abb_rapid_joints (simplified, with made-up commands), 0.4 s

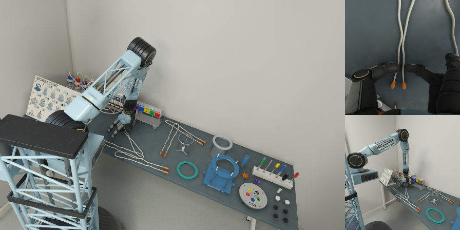R joints 30 57 20 115 -50 17 -104, 605 -102 826, -1 6 -100, -70 71 5, 11, tips 0 -19 157, 30 112 167, 0 15 159, -30 114 165. Torso joints 649. Base. Camera -588 -432 2015, 78 1 -62, 15 -97 17
MoveAbsJ [29.6,56.6,20.1,115.0,-49.6,17.5,-104.0], v10, fine, tool0;
g_MoveTo 10.5;
Set_thumb [0.0,-19.2,157.4];
Set_index [30.3,111.7,166.8];
Set_middle [0.0,14.6,158.8];
Set_ring [-30.3,114.1,165.3];
Set_torso [648.7];
Set_base [0.0,0.0,0.0];

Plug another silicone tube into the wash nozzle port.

MoveAbsJ [32.7,52.3,24.1,116.9,-47.5,21.2,-106.0], v150, fine, tool0;
g_MoveTo 26.5;
Set_thumb [0.0,-26.2,157.4];
Set_index [30.3,125.0,156.6];
Set_middle [0.0,23.4,159.8];
Set_ring [-30.3,125.1,156.4];
Set_base [0.2,0.0,0.0];
